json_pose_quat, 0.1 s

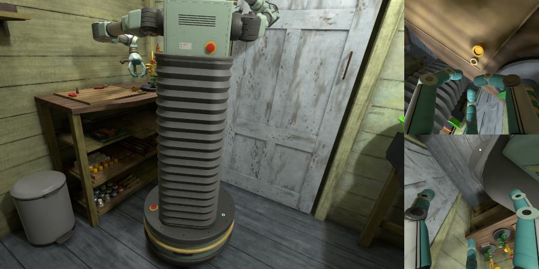R 239 -138 1171, 0 0 -100, 0 100 0, 142, tips 0 -82 147, 71 41 147, -71 41 147. L 390 427 911, -38 -25 -89, 75 48 -45, 28, tips 0 13 133, 24 -13 143, -23 -13 143. Base. Camera -997 -95 1117, 92 5 -39, 8 -100 6
{"right": {"position": [0.239, -0.138, 1.171], "rotation": [0.001, 0.000, -1.000, 0.000], "gripper": 0.142, "thumb": [0.000, -0.082, 0.147], "index": [0.071, 0.041, 0.147], "middle": [-0.071, 0.041, 0.147]}, "left": {"position": [0.390, 0.427, 0.911], "rotation": [0.111, -0.465, -0.854, 0.205], "gripper": 0.028, "thumb": [0.000, 0.013, 0.133], "index": [0.024, -0.013, 0.143], "middle": [-0.023, -0.013, 0.143]}, "base": [0.000, 0.000, 0.000]}

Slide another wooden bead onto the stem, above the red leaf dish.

{"right": {"position": [0.239, -0.137, 1.171]}, "left": {"position": [0.378, 0.419, 0.878], "rotation": [0.111, -0.464, -0.854, 0.205], "gripper": 0.031, "thumb": [0.000, 0.013, 0.132], "index": [0.025, -0.014, 0.144], "middle": [-0.025, -0.014, 0.144]}}
